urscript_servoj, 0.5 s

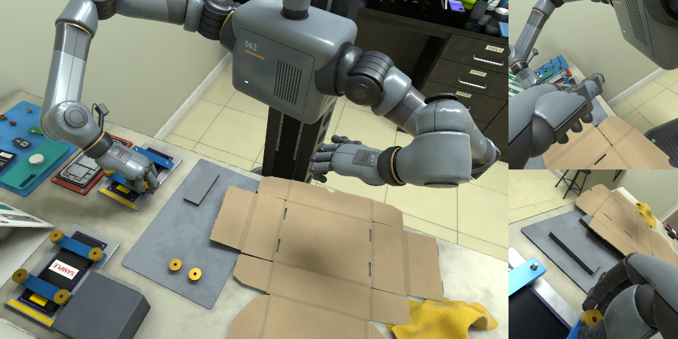R joints 94 68 -110 91 -30 61 84, 503 -121 870, -1 0 -100, -34 94 1, 17, tips 16 30 123, 25 61 124, 6 65 125, -14 43 57. L joints -12 67 45 134 137 -103 -30, 296 287 1004, -20 -11 -97, -12 99 -9, 0, tips 67 -95 79, 27 -81 105, 6 -85 111, -16 -79 106. Torso joints 546. Camera 755 350 1516, -55 -33 -77, -57 82 5
servoj([1.6397, 1.1811, -1.9185, 1.5893, -0.5268, 1.0567, 1.4610]) # right
rq_move(210) # right
set_thumb([0.016, 0.030, 0.123]) # right
set_index([0.025, 0.061, 0.124]) # right
set_middle([0.006, 0.065, 0.125]) # right
set_ring([-0.014, 0.043, 0.057]) # right
servoj([-0.2121, 1.1779, 0.7909, 2.3342, 2.3838, -1.8033, -0.5236]) # left
rq_move(255) # left
set_thumb([0.067, -0.095, 0.079]) # left
set_index([0.027, -0.081, 0.105]) # left
set_middle([0.006, -0.085, 0.111]) # left
set_ring([-0.016, -0.079, 0.106]) # left
set_torso([0.546])

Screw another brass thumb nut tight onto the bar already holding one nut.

servoj([1.6466, 1.2348, -1.9322, 1.6574, -0.5349, 0.9386, 1.5907]) # right
rq_move(255) # right
set_thumb([0.022, 0.048, 0.118]) # right
set_index([0.024, 0.055, 0.122]) # right
set_middle([0.006, 0.054, 0.121]) # right
set_ring([-0.013, 0.042, 0.057]) # right
servoj([-0.2103, 1.1800, 0.7872, 2.3322, 2.3826, -1.8020, -0.5245]) # left
set_index([0.028, -0.081, 0.105]) # left
set_ring([-0.016, -0.079, 0.105]) # left
